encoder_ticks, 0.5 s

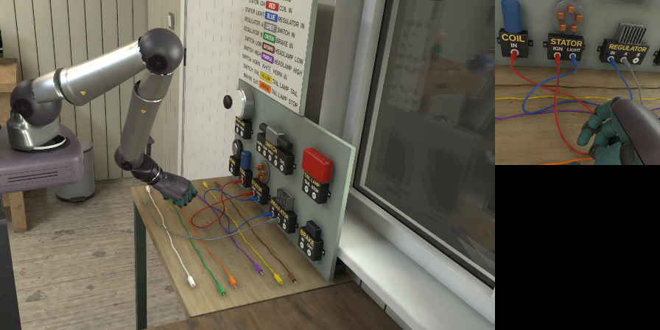R joints 40 64 25 136 0 -58 6, 431 -24 61, 28 34 -90, 83 -56 5, 9, tips 18 29 106, 18 64 108, 7 43 74, -10 41 66, -21 39 60. Torso joints 755. Base. Camera -85 -1220 742, 49 78 -39, 86 -50 7
2506,2771,2333,3590,2043,1383,2112,9,18,29,106,18,64,108,7,43,74,-10,41,66,-21,39,60,755,0,0,2048

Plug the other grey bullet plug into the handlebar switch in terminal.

2469,2828,2286,3644,1837,1366,2036,10,18,29,106,18,64,107,7,43,74,-10,41,66,-21,39,60,755,0,0,2048
